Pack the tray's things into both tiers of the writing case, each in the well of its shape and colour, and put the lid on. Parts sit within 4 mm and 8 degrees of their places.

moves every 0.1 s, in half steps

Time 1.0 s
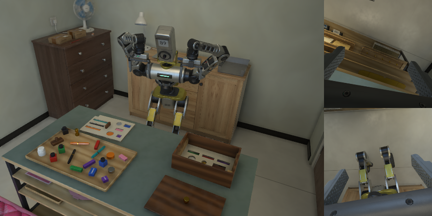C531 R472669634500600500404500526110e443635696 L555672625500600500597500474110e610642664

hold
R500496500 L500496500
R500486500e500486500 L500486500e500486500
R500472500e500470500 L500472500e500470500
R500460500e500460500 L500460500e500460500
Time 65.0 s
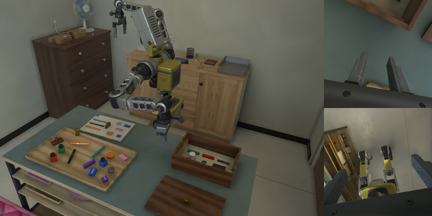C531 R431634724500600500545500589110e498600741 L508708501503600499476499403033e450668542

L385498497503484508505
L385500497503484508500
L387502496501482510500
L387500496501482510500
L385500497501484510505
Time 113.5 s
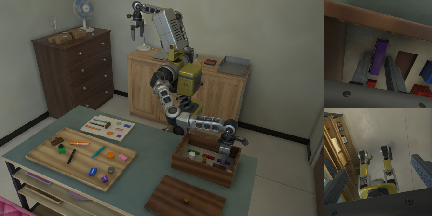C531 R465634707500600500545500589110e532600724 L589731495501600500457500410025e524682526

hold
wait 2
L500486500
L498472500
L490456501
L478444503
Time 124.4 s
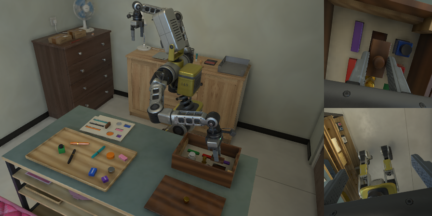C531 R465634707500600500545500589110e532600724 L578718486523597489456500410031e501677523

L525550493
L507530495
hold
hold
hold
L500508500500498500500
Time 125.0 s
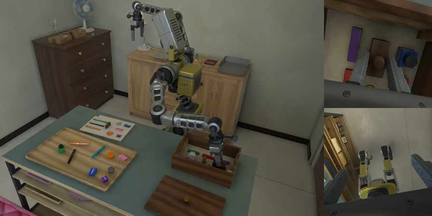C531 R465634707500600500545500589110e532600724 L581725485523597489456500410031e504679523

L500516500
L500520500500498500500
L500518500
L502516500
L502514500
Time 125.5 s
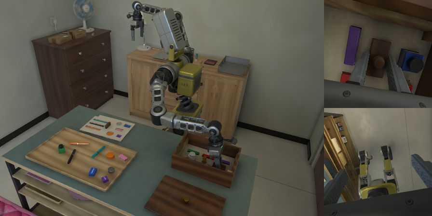C531 R465634707500600500545500589110e532600724 L582730485523597489457500410031e504680523

L500510502
hold
hold
L500502500500500500510
L500502500500500500509
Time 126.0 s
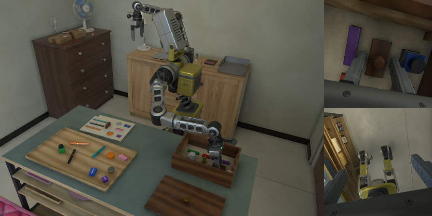C531 R465634707500600500545500589110e532600724 L581730485523597489457500410041e504680523

hold
hold
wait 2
L500486500
L498472500
L490454501
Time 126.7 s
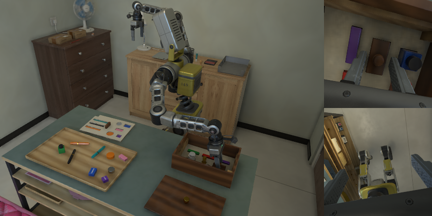C531 R465634707500600500545500589110e532600724 L581727486523597489458500409040e504680523

L476442503
L448438507
L423444512500502500500
L403454512500508500500
L395466513502516500500
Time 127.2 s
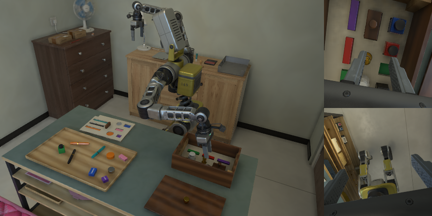C531 R465634707500600500545500589110e532600724 L563712488523596487454499411040e488671524

L393478514502524500500
L393484514500530500500
L399488513500534502500
L405492512502536502500
L411496511502536500500
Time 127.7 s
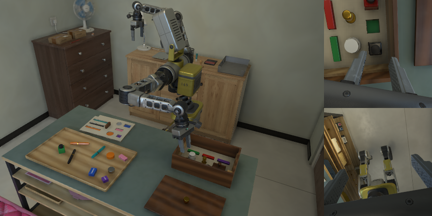C531 R465634707500600500545500589110e532600724 L535708491518597481430500429040e464658534

L412496509500538500503
L414496509500538500500
L415498511502536500500
L413500511500536500500
L412500509500538500500
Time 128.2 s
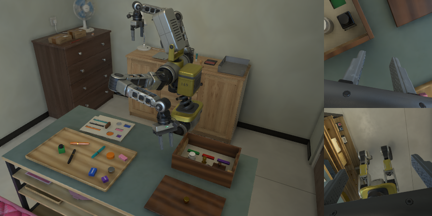C531 R465634707500600500545500589110e532600724 L512708494511596476409500458043e450647548

L415500511500538500500
L415500511500536500500
L413500511500536502500
L413500511502536502500
L413500511502538500500
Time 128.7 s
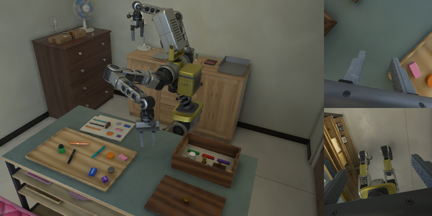C531 R465634707500600500545500589110e532600724 L491708496503597474401500487043e441642563

L413500511500538500500
L413500513500536500500
L413500513500536502503
L413500511500538502500
L413500511500538500500
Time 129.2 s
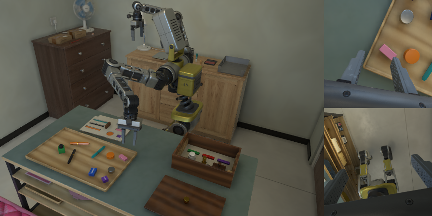C531 R465634707500600500545500589110e532600724 L465708499493597475403500526046e437639575

L415500513500538500500
L413500513500538500500
L413500513500536500500
L413500513500536500500
L415498513500536502500
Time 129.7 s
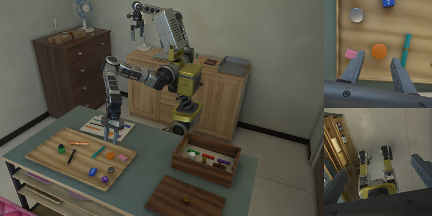C531 R465634707500600500545500589110e532600724 L441708503486597479418501557046e436638583

L415500513500538502500
L413500513500538500500
L413502513500536500500
L411504515500536500500
L407504516500536502500
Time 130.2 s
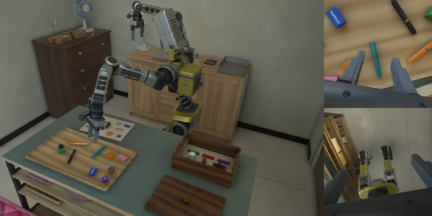C531 R465634707500600500545500589110e532600724 L420708506480597484440501580046e435639585

L399506515500534502500
L393508516500530500500
L391512516500524500500
L393516516500516502500
L397524515500508502500
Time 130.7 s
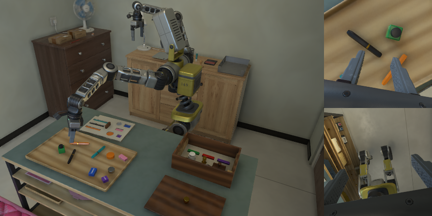C531 R465634707500600500545500589110e532600724 L389712510476597490462500593046e433646581

L405532514
L431538509
L460538503500500502500
L484524500
hold
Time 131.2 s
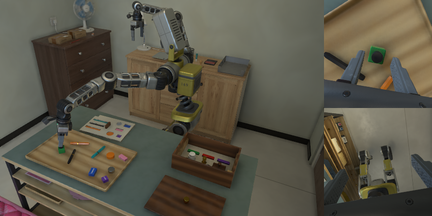C531 R465634707500600500545500589110e532600724 L376720512476597491463500593046e433657574

hold
hold
L500514500
L500530500
L500538500
L500538500
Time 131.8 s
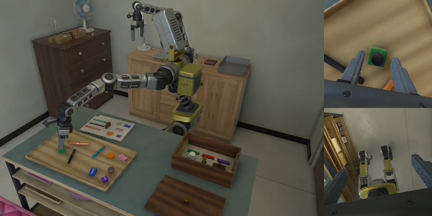C531 R465634707500600500545500589110e532600724 L376725512476597490463500593046e433660574

L500530500
L500520500
L500510500
L500504500
hold
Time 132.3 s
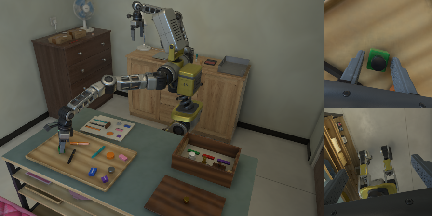C531 R465634707500600500545500589110e532600724 L376730512476597490463500593046e433663573

L500500500500502498475
hold
L502500500500500500500
hold
L500500500
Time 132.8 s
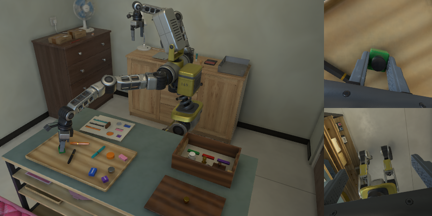C531 R465634707500600500545500589110e532600724 L376730512476597491464500593030e433663573

hold
hold
L500486500
L500472500
L506454499
L518442498
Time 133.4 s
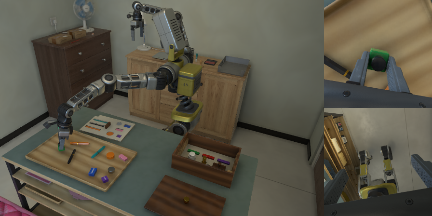C531 R465634707500600500545500589110e532600724 L377724512476597491464500593030e433659574

L541436493
L567436489
L587446485500496500500
L597458484500492500500
L603470483500490498500
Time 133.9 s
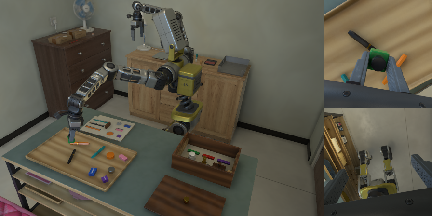C531 R465634707500600500545500589110e532600724 L395709509475596490461500592030e434644581

L605478483500488498500
L605484483500484498500
L606490480500480498500
L606492480500480500500
L606494480500480500500
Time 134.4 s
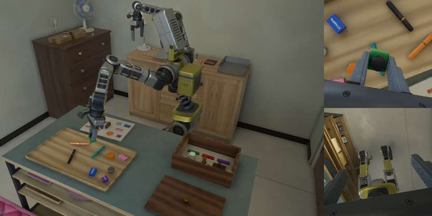C531 R465634707500600500545500589110e532600724 L423705504478596486448500585030e437636583

L606496480500480500500
L607500482502482498500
L609500482502482498500
L606500480500480498500
L606500480500480500500
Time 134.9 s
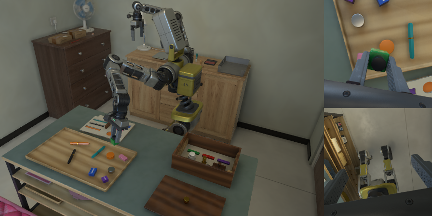C531 R465634707500600500545500589110e532600724 L452704500481597483433500574030e440632575

L607500482500480500500
L609500482500480500500
L606500480500482498500
L607500482500482498500
L607500482500480500500
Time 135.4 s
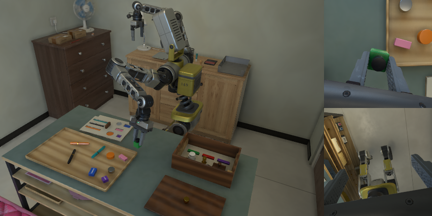C531 R465634707500600500545500589110e532600724 L481704495484597480421500561030e447633561

L607500482500480500500
L606500480500482500500e536532433
L606500480500482498500
L606500480500484498500
L607502482498488500500
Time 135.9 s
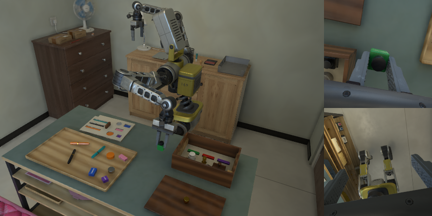C531 R465634707500600500545500589110e532600724 L510704490488597478412500547030e458641543

L609502482498492500500
L607506482
L600512481
L598522481e601640453
L597532486e607606470
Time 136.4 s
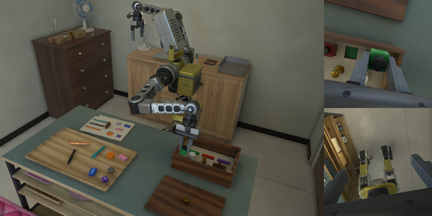C531 R465634707500600500545500589110e532600724 L538707486489597477410500544030e480671526

L587548489498498500500e583560485
L565568492e556538495
L535568493e522524501
L512556498e502512502
L502532500
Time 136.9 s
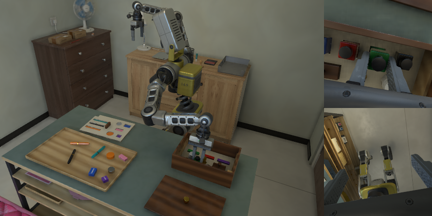C531 R465634707500600500545500589110e532600724 L552721484488597477410500544030e493682524

L500512500
hold
hold
L500506500
L500514500
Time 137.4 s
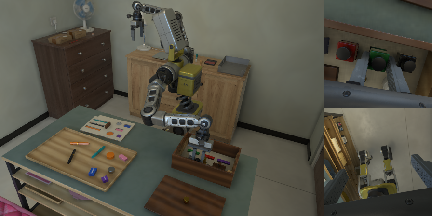C531 R465634707500600500545500589110e532600724 L552724484489597476410500544030e492682524

L500518500
L500518500
L500516500
L500514500
L500508500
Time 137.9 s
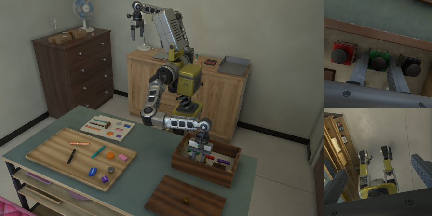C531 R465634707500600500545500589110e532600724 L552729484489597476410500544030e492683525

hold
hold
L500500500500500500510
hold
hold
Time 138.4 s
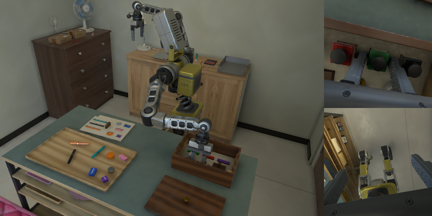C531 R465634707500600500545500589110e532600724 L552729484489597476410500544040e492683525

hold
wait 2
L500488500
L500472500
L498452498
L489440495
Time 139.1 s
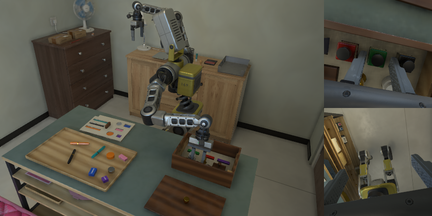C531 R465634707500600500545500589110e532600724 L552722484489597476410500544040e492681524

L464434486
L438434476
L417450466502500500500
L407468464504500498497
L401482464504498498500
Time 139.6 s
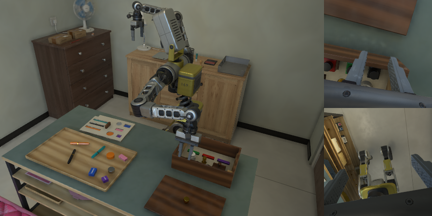C531 R465634707500600500545500589110e532600724 L535709477489597478410500543037e480670526

L399490465
L397496467504498499500
L395498471506498497500
L394500475506498497500
L395500479506500497497
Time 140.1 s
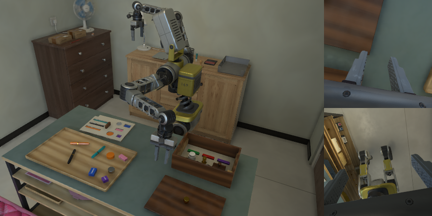C531 R465634707500600500545500589110e532600724 L504708468492598482409500542036e465653534

L394500487506500497500
L393500496506498497500
L394500508
L396500519506498499496
L397500533506498499500
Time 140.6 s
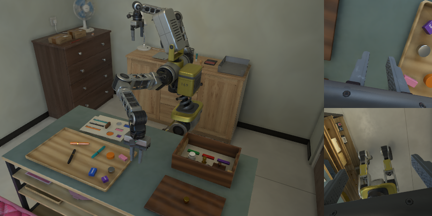C531 R465634707500600500545500589110e532600724 L478708468494599486409500541030e456645543

L403500545506498497500
L411500562506498497500
L421500573506498497497
L430500582506498499500
L437500589506498499500
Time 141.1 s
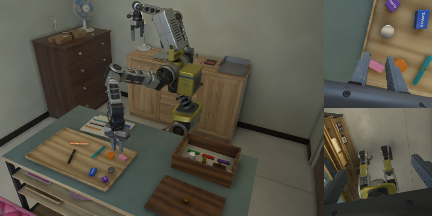C531 R465634707500600500545500589110e532600724 L453708487497600491408500539027e444640560

L445500594508498497500
L452498597508500497500
L456500600506500499500
L461500602506498499500
L465500603506498497500
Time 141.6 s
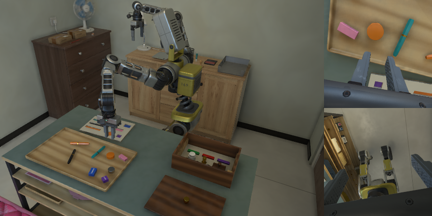C531 R465634707500600500545500589110e532600724 L442708511498600496407500538027e437636583

L469502605506498497500
L471504607506498497500
L473506606
L475508604504500499500
L477512604
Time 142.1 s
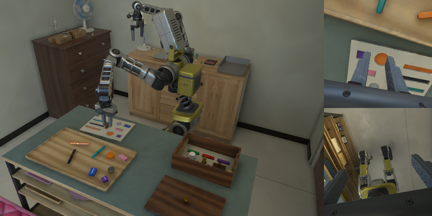C531 R465634707500600500545500589110e532600724 L433710543500600500407500536027e437635610

L477516604
L479520604
L480530597e533512582
L483540587
L488546562
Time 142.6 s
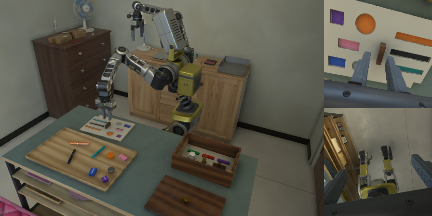C531 R465634707500600500545500589110e532600724 L428718568500600500407500537027e444639633

L494542533
L498526512
hold
hold
hold
hold
